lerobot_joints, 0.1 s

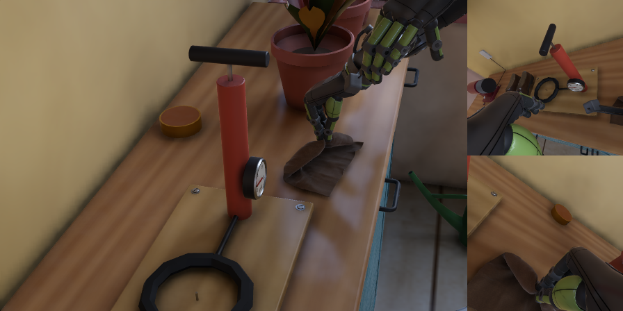R joints 25 40 -36 119 12 -112 85, 435 -287 68, -1 1 -100, 63 -77 -2, 0, tips 14 41 126, 19 53 126, 4 50 127, -13 47 122, -28 49 109. L joints 110 4 -89 104 73 -94 98, 418 -85 306, 0 0 -100, -100 0 0, 96, tips 15 12 123, 21 -106 124, 4 -106 125, -13 -107 122, -28 -104 102. Torso joints 458. Camera 910 589 700, -26 -79 -56, -93 35 -6
{"right_j1.pos": 25.4, "right_j2.pos": 40.4, "right_j3.pos": -35.9, "right_j4.pos": 119.4, "right_j5.pos": 11.8, "right_j6.pos": -111.7, "right_j7.pos": 85.1, "right_grip.pos": 0, "right_thumb_x.pos": 13.7, "right_thumb_y.pos": 40.8, "right_thumb_z.pos": 125.9, "right_index_x.pos": 18.8, "right_index_y.pos": 52.5, "right_index_z.pos": 126.1, "right_middle_x.pos": 3.6, "right_middle_y.pos": 49.8, "right_middle_z.pos": 126.8, "right_ring_x.pos": -12.8, "right_ring_y.pos": 47.4, "right_ring_z.pos": 121.7, "right_little_x.pos": -28.1, "right_little_y.pos": 49.0, "right_little_z.pos": 109.2, "left_j1.pos": 109.8, "left_j2.pos": 4.5, "left_j3.pos": -88.7, "left_j4.pos": 103.6, "left_j5.pos": 73.3, "left_j6.pos": -93.9, "left_j7.pos": 98.4, "left_grip.pos": 100, "left_thumb_x.pos": 15.0, "left_thumb_y.pos": 12.0, "left_thumb_z.pos": 123.1, "left_index_x.pos": 21.1, "left_index_y.pos": -105.6, "left_index_z.pos": 124.2, "left_middle_x.pos": 4.0, "left_middle_y.pos": -106.2, "left_middle_z.pos": 125.3, "left_ring_x.pos": -12.6, "left_ring_y.pos": -106.9, "left_ring_z.pos": 121.5, "left_little_x.pos": -28.2, "left_little_y.pos": -104.4, "left_little_z.pos": 102.2, "t1.pos": 458.4}

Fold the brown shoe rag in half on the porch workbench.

{"right_j1.pos": 23.3, "right_j2.pos": 40.1, "right_j3.pos": -37.6, "right_j4.pos": 118.1, "right_j5.pos": 9.9, "right_j6.pos": -109.1, "right_j7.pos": 86.8, "right_grip.pos": 0, "right_thumb_x.pos": 17.6, "right_thumb_y.pos": 66.9, "right_thumb_z.pos": 116.1, "right_index_x.pos": 19.3, "right_index_y.pos": 36.6, "right_index_z.pos": 120.2, "right_middle_x.pos": 4.7, "right_middle_y.pos": 41.1, "right_middle_z.pos": 122.5, "right_ring_x.pos": -12.8, "right_ring_y.pos": 47.3, "right_ring_z.pos": 121.7, "right_little_x.pos": -28.0, "right_little_y.pos": 49.0, "right_little_z.pos": 109.2, "left_j1.pos": 109.8, "left_j2.pos": 4.4, "left_j3.pos": -88.8, "left_j4.pos": 103.6, "left_j5.pos": 73.2, "left_j6.pos": -93.9, "left_j7.pos": 98.4, "left_grip.pos": 100, "left_thumb_x.pos": 15.0, "left_thumb_y.pos": 12.0, "left_thumb_z.pos": 123.1, "left_index_x.pos": 21.1, "left_index_y.pos": -105.6, "left_index_z.pos": 124.2, "left_middle_x.pos": 4.0, "left_middle_y.pos": -106.2, "left_middle_z.pos": 125.3, "left_ring_x.pos": -12.6, "left_ring_y.pos": -106.9, "left_ring_z.pos": 121.5, "left_little_x.pos": -28.2, "left_little_y.pos": -104.4, "left_little_z.pos": 102.2, "t1.pos": 458.8}
